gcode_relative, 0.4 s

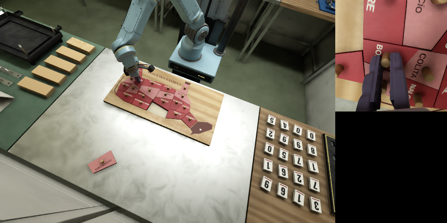R 493 -162 43, -11 23 -97, 89 45 1, 10. Base. Camera 960 121 697, -48 -10 -87, -38 92 10

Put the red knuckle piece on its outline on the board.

G91 G1 X0.3 Y-0.9 Z-2.8 A0.0 B0.0 C0.0 S0.2
